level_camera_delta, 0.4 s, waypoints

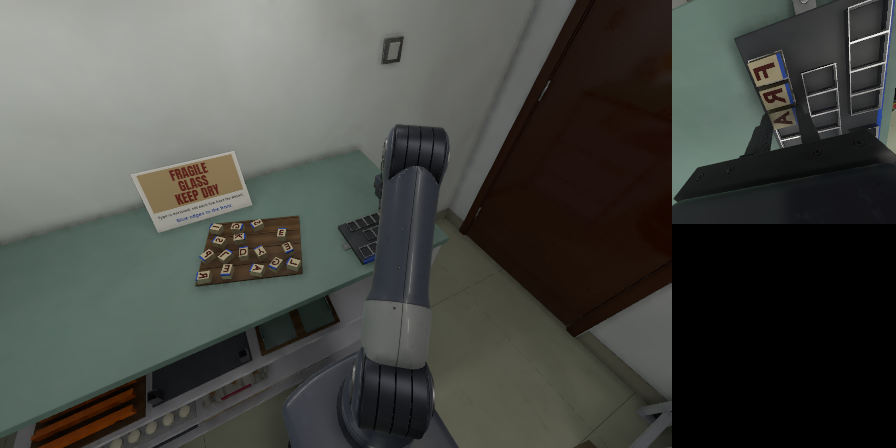R 171 631 662, 0 100 -1, 44 0 -90, 34. Base. Head -26 47. Camera 1523, 0 73 69, 100 0 0

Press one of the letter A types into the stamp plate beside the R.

R500501498501500500490 B500500500 E501500
